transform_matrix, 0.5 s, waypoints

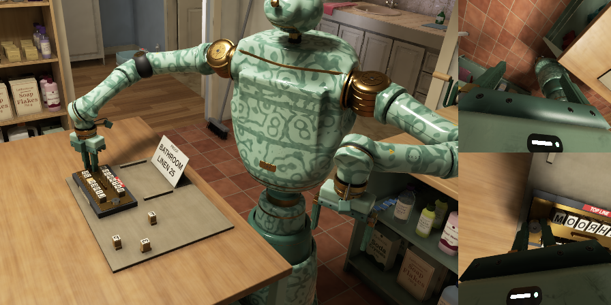R 415 -535 50, 0 0 -100, -12 99 0, 24. L 395 322 182, 0 0 -100, 0 -100 0, 110. Base. Camera 1166 506 799, -73 -47 -49, -56 83 4
right matrix: -0.993 -0.122 -0.004 0.415 -0.122 0.993 0.003 -0.535 0.003 0.003 -1.000 0.050; gripper: 0.024
left matrix: 1.000 0.000 -0.001 0.395 0.000 -1.000 0.000 0.322 -0.001 0.000 -1.000 0.182; gripper: 0.110
base: 0.000 0.000 0.000

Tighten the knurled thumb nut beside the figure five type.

right matrix: -0.500 0.866 -0.007 0.415 0.866 0.500 0.006 -0.535 0.008 -0.003 -1.000 0.049; gripper: 0.012
left matrix: 1.000 0.000 0.000 0.396 0.000 -1.000 0.000 0.322 0.000 0.000 -1.000 0.182
